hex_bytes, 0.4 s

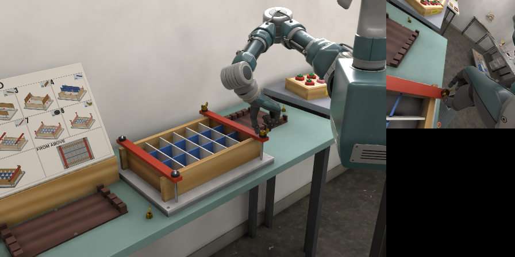R 207 545 1123, 1 100 0, 93 -1 36, 14, tips 15 26 125, 15 67 126, 7 44 75, -10 40 66, -22 39 60. Base. Camera 660, -1 43 90, 100 3 0

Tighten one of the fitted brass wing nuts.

80380081680A80687DDBE80080C80080A7EF800800800800800800800800800800800800800
